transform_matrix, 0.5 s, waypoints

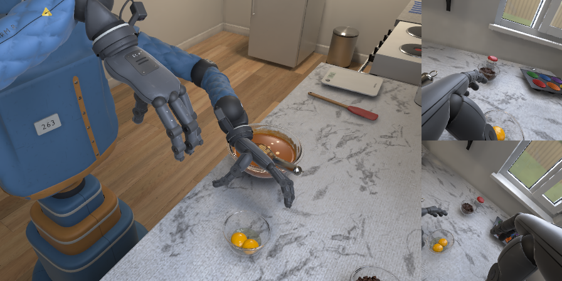R 593 -72 346, 0 0 -100, 100 0 0, 96, tips 17 -13 122, 29 106 124, 6 107 125, -18 107 121. L 692 70 115, 20 -76 -62, -96 -26 1, 96, tips 17 35 108, 32 -128 108, 6 -129 110, -20 -128 106. Camera 903 -383 659, -45 65 -62, 82 57 0
right matrix: 0.000 1.000 -0.003 0.593 1.000 0.000 -0.001 -0.072 -0.001 -0.003 -1.000 0.346; gripper: 0.096; thumb: 0.017 -0.013 0.122; index: 0.029 0.106 0.124; middle: 0.006 0.107 0.125; ring: -0.018 0.107 0.121
left matrix: 0.173 -0.964 0.201 0.692 -0.599 -0.265 -0.755 0.070 0.782 0.011 -0.624 0.115; gripper: 0.096; thumb: 0.017 0.035 0.108; index: 0.032 -0.128 0.108; middle: 0.006 -0.129 0.110; ring: -0.020 -0.128 0.106

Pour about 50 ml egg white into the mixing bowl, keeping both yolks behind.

right matrix: 0.000 1.000 -0.001 0.593 1.000 0.000 -0.001 -0.072 -0.001 -0.001 -1.000 0.346
left matrix: 0.172 -0.965 0.198 0.684 -0.600 -0.262 -0.756 0.095 0.781 0.011 -0.624 0.158; index: 0.032 -0.128 0.109
